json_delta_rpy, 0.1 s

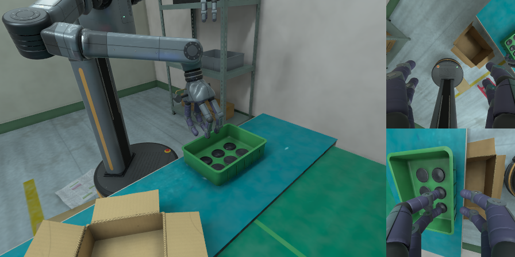R 524 -502 78, 18 -18 -97, -68 69 -26, 43, tips 22 -31 176, 22 31 176, -22 31 176, -22 -31 176. L 534 -44 409, 0 0 -100, 0 -100 0, 151, tips 22 88 176, 22 -88 176, -22 -88 176, -22 88 176. Camera 563 -1158 467, -11 86 -50, 99 9 -6

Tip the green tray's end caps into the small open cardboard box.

{"right": {"position": {"x": -0.8, "y": 0.2, "z": -9.3}, "grip": 0.22, "thumb": {"thumb_x": 0.0, "thumb_y": 1.3, "thumb_z": 0.0}, "index": {"index_x": 0.0, "index_y": -1.2, "index_z": 0.0}, "middle": {"middle_x": 0.0, "middle_y": -1.2, "middle_z": 0.0}, "ring": {"ring_x": 0.0, "ring_y": 1.2, "ring_z": 0.0}}}
